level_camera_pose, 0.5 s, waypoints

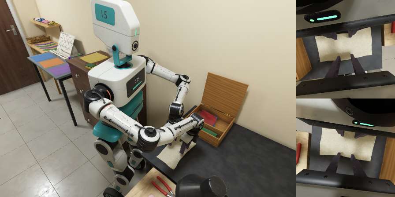R 216 831 647, -10 99 8, 69 1 73, 43. L 151 831 711, 1 100 -1, -69 0 -72, 42. Base. Camera 883, 0 58 82, 100 0 0
R554708412490599508569501573043 L538708428501600499431500428042 B500500500

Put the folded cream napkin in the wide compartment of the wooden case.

R554713412490599508569501573043 L538709429501600499432500427048
